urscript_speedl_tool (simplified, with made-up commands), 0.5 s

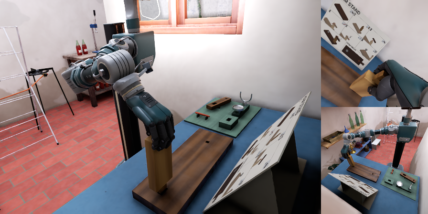R -23 306 446, 0 100 1, 82 0 -57, 24, tips 15 25 124, 20 64 126, 4 63 125, -12 62 122, -28 61 109. Camera 525, -3 42 91, 100 7 0

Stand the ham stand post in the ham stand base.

speedl(in_tool([0.004, 0.003, 0.018, 0.00, 0.00, 0.00]), a=5)
rq_move(232)
set_thumb([0.000, 0.000, 0.000])
set_index([0.000, 0.000, 0.000])
set_middle([0.000, 0.000, 0.000])
set_ring([0.000, 0.000, 0.000])
set_little([0.000, 0.000, 0.000])
